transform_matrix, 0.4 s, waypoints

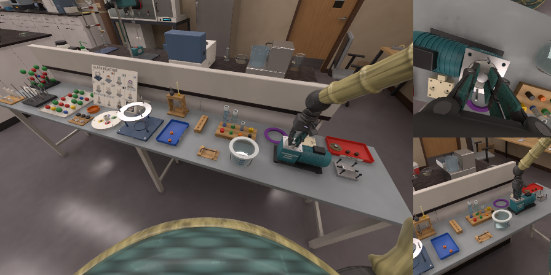R 645 -442 140, 0 0 -100, 33 95 0, 21. Base. Head 0 46. Camera 130 0 693, 70 0 -72, 0 -100 0
matrix: -0.945 0.326 0.000 0.645 0.326 0.945 -0.002 -0.442 0.000 -0.002 -1.000 0.140; gripper: 0.021
base: 0.000 0.000 0.000
head: 0.001 0.801

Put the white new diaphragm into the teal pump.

matrix: -0.945 0.326 -0.001 0.645 0.326 0.945 -0.002 -0.443 0.000 -0.002 -1.000 0.140; gripper: 0.036
